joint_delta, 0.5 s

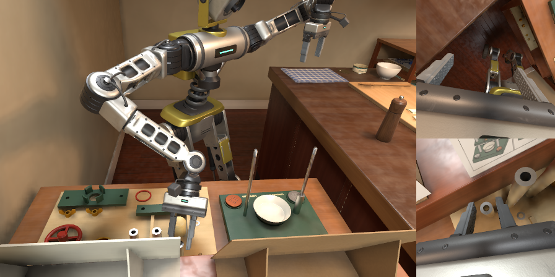R joints 88 75 -124 108 -150 67 -64, 421 -495 88, 38 -55 -74, -82 -57 0, 36. L joints 137 63 -102 119 -57 106 -122, 318 256 411, 0 0 -100, 0 -100 0, 110. Torso joints 430. Base. Camera 775 -802 703, -57 63 -54, 72 69 5

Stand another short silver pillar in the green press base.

R473480495478483484530500 B500500500
